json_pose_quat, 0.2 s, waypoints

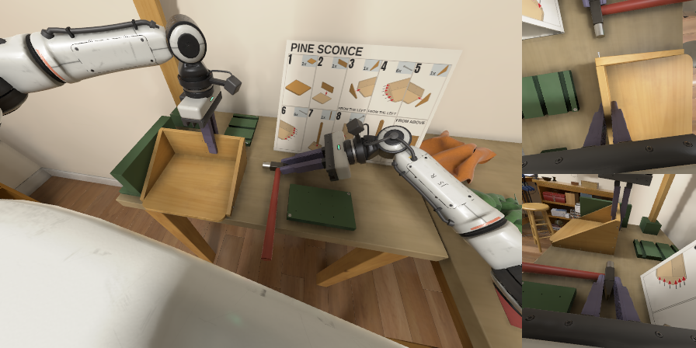R 483 73 19, -14 86 -49, 99 17 0, 20. L 450 284 56, 0 2 -100, -99 -17 0, 10. Base. Head 20 52. Camera 141 25 414, 58 21 -79, 34 -94 0
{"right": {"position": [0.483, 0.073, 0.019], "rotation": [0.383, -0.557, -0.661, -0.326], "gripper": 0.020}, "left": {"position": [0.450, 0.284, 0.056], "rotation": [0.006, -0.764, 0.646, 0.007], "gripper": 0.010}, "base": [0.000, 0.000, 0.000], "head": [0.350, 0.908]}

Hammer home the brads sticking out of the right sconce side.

{"right": {"position": [0.483, 0.073, 0.032], "rotation": [0.384, -0.558, -0.660, -0.326], "gripper": 0.000}, "left": {"position": [0.450, 0.285, 0.056], "rotation": [0.005, -0.762, 0.647, 0.000], "gripper": 0.000}, "head": [0.348, 0.908]}
